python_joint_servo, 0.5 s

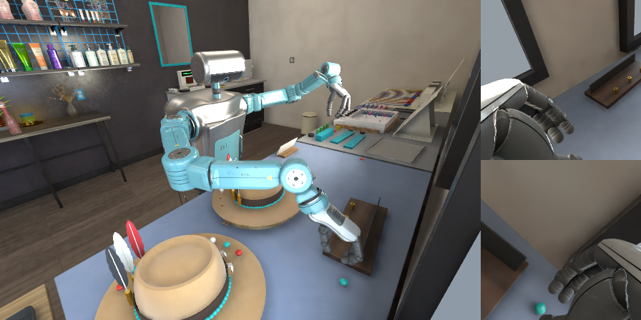R joints 99 43 -82 66 69 -59 33, 719 -329 884, 0 7 -100, 100 -9 -1, 25, tips 15 27 124, 24 67 125, 6 67 125. L joints 104 61 -61 93 104 -76 22, 562 262 1062, -14 -40 -91, -94 34 -1, 25, tips 15 -27 124, 24 -66 126, 6 -67 125. Torso joints 186. Base. Camera 751 -749 1320, -52 74 -44, 83 55 -6
right.servo_j([1.733, 0.756, -1.431, 1.151, 1.211, -1.033, 0.575])
right.gripper.move(0.025)
right.move_thumb(0.015, 0.027, 0.124)
right.move_index(0.024, 0.067, 0.125)
right.move_middle(0.006, 0.067, 0.125)
left.servo_j([1.818, 1.070, -1.070, 1.620, 1.813, -1.333, 0.383])
left.gripper.move(0.025)
left.move_thumb(0.015, -0.027, 0.124)
left.move_index(0.024, -0.066, 0.126)
left.move_middle(0.006, -0.067, 0.125)
torso.move(0.186)
base.move(0.000, 0.000, 0.000)

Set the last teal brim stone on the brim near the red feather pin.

right.servo_j([1.702, 0.623, -1.459, 0.927, 1.132, -0.987, 0.579])
right.move_thumb(0.015, 0.026, 0.124)
right.move_middle(0.006, 0.066, 0.125)
left.servo_j([1.818, 1.071, -1.070, 1.620, 1.814, -1.333, 0.383])
left.move_thumb(0.015, -0.026, 0.124)
left.move_index(0.025, -0.066, 0.126)
